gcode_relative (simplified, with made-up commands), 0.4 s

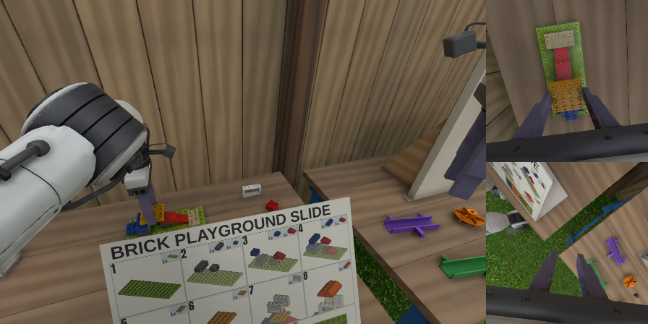R 481 -304 323, 0 0 -100, 91 -41 0, 38. L 594 320 70, -1 0 -100, -93 -38 0, 63. Base. Camera 158 9 553, 83 9 -56, 11 -99 0

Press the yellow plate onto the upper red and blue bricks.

T2 G91 G1 X0.1 Y-0.8 Z-2.2 A0.0 B0.0 C0.0 S52.8
